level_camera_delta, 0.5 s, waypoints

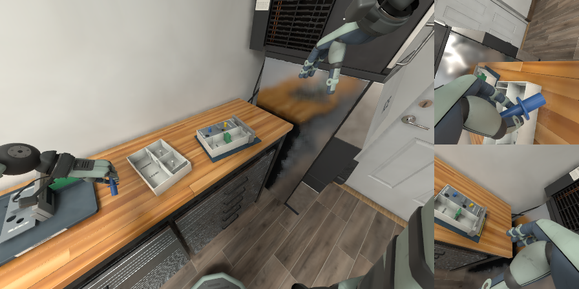R 228 121 345, -1 100 0, -14 0 99, 81, tips 13 -10 103, 18 89 104, 3 90 105, -11 90 102. L -340 408 263, 2 97 23, -97 8 -24, 4, tips 13 -27 104, 14 -50 105, 6 -37 53, -8 -36 47. Base. Head -8 43. Camera 1578, 0 68 73, 100 0 0

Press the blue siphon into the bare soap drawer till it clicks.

R500500500t500500500 L505501502540515506496t503487496i502511496m500499500r500500500 B500500500
